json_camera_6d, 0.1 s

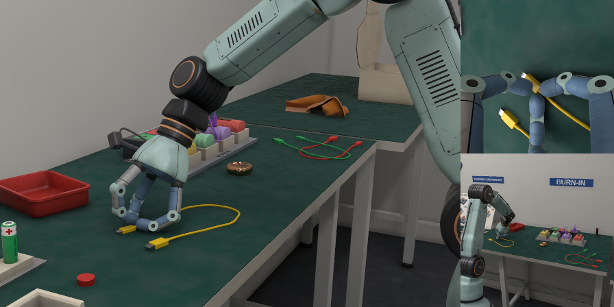R -155 115 1012, -42 90 -15, 59 39 71, 11, tips 0 -15 130, 11 6 129, -11 6 129. Base. Camera 381, 3 -97 -26
{"arm": {"position": [-0.155, 0.115, 1.012], "rotation": [-0.692, -0.208, 0.691, 0.589, 0.391, 0.707], "gripper": 0.011, "thumb": [0.000, -0.015, 0.130], "index": [0.011, 0.006, 0.129], "middle": [-0.011, 0.006, 0.129]}, "base": [0.000, 0.000, 0.000]}

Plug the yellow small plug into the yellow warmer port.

{"arm": {"position": [-0.154, 0.119, 1.013], "rotation": [-0.692, -0.207, 0.692, 0.589, 0.391, 0.707], "gripper": 0.018, "thumb": [0.000, -0.017, 0.132], "index": [0.015, 0.009, 0.133], "middle": [-0.015, 0.009, 0.132]}, "base": [0.000, 0.000, 0.000]}
